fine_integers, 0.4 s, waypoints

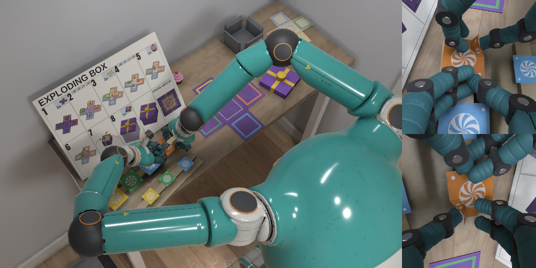R 477 177 822, 36 9 -93, 90 24 37, 11, tips 0 -15 146, 12 14 147, -12 13 147. L 468 236 823, 18 -65 -74, -97 -25 -1, 0, tips 0 6 145, 12 -2 146, -12 -2 145. Base. Camera -162 503 2021, 43 -29 -85, -56 -83 0
47729,17727,82161,17500,22751,4312,1144,0,-1488,14562,1151,1385,14664,-1151,1347,14675,46758,23604,82267,20360,-15850,8024,0,0,634,14479,1152,-241,14616,-1152,-216,14493,0,0,0

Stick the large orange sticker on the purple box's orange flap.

47528,17682,81920,17494,22758,4312,0,0,-698,14567,1151,604,14671,-1152,516,14683,46511,23603,81629,20359,-15830,7878,0,0,334,14379,1151,-161,14545,-1152,-208,14583,-6,1,1
